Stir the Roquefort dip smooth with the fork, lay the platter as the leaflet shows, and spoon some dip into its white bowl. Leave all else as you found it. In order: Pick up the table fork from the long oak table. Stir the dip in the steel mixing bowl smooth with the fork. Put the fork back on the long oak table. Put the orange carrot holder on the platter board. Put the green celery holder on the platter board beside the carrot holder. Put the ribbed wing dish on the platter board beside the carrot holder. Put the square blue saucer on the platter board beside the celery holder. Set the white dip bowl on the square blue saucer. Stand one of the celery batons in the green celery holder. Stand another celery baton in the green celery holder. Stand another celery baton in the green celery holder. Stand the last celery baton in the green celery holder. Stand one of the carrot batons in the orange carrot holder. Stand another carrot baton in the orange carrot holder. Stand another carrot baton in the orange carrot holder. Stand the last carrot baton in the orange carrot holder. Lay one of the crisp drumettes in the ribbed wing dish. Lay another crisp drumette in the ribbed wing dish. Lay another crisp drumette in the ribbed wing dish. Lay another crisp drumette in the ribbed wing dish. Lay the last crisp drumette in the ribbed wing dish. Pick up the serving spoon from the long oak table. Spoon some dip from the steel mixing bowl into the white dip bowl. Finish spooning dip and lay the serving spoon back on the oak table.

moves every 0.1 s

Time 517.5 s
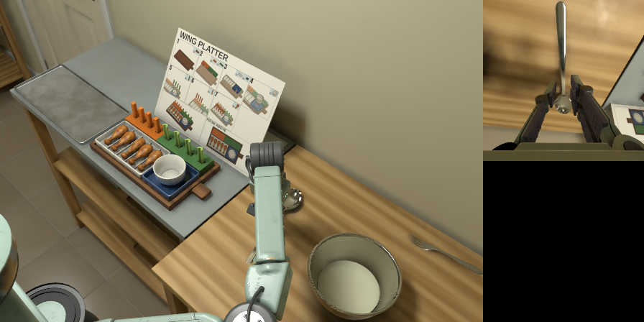C547 R521734423510598516417500556025e506689324

hold
R500505500
R500511500
R501519500
R501523500
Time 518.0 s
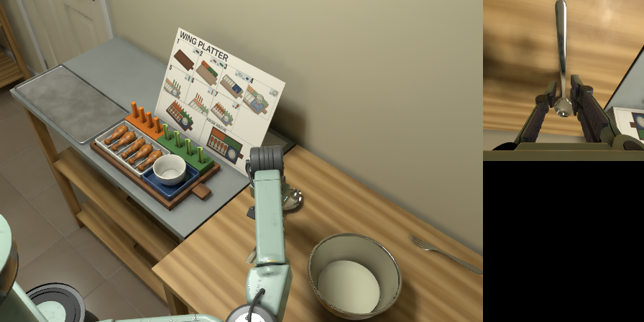C547 R521738423511598516417500556025e507691324

R500524500
R500523500
R501517500
R501511499
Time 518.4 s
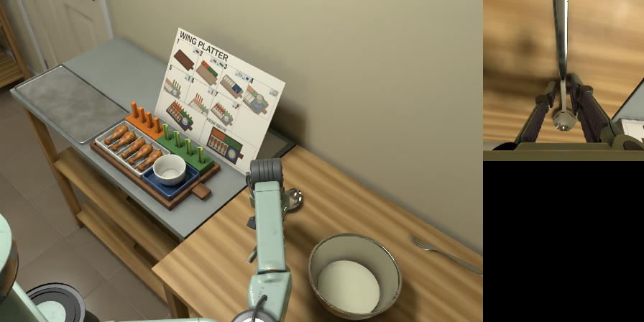C547 R521748423510598516417500556025e508696323

hold
R500501500
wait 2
R500500500500500500475
hold
